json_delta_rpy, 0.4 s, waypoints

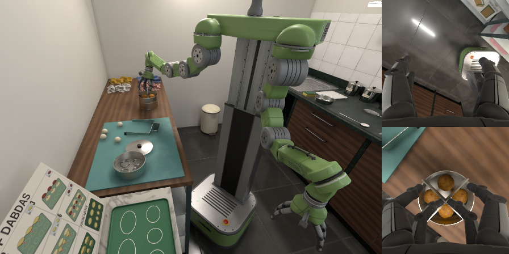R 68 -788 151, 32 4 -95, 14 -99 1, 86, tips 18 -51 147, 18 50 147, -18 11 148, -18 -11 148. L 343 453 84, 0 0 -100, 0 -100 0, 126, tips 18 74 147, 18 -74 147, -18 -74 147, -18 74 147. Base. Camera 859 406 708, -63 -56 -54, -68 73 3

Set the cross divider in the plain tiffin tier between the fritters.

{"right": {"position": {"x": 0.0, "y": 0.7, "z": -6.2}, "rotation": {"roll": 0.9, "pitch": -2.8, "yaw": 0.0}, "thumb": {"thumb_x": 0.0, "thumb_y": 0.9, "thumb_z": 0.5}, "index": {"index_x": 0.0, "index_y": 0.5, "index_z": 0.0}, "middle": {"middle_x": 0.0, "middle_y": -13.1, "middle_z": -5.1}, "ring": {"ring_x": 0.0, "ring_y": 13.1, "ring_z": -5.1}}, "left": {"position": {"x": -0.4, "y": 0.0, "z": 0.2}, "rotation": {"roll": -0.1, "pitch": -0.1, "yaw": 0.0}}}
